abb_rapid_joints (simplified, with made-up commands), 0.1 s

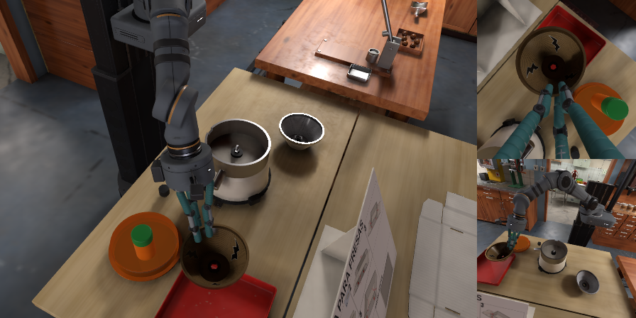R joints 41 14 56 68 1 41 111, 533 -560 139, 30 -23 -93, -13 -97 20, 16. Torso joints 807. Camera 738 -919 835, -24 63 -74, 90 42 7
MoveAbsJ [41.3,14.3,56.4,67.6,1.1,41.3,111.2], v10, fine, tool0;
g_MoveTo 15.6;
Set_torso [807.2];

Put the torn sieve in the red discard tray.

MoveAbsJ [41.3,14.0,66.3,56.9,-0.8,39.6,118.5], v500, fine, tool0;
g_MoveTo 0.2;
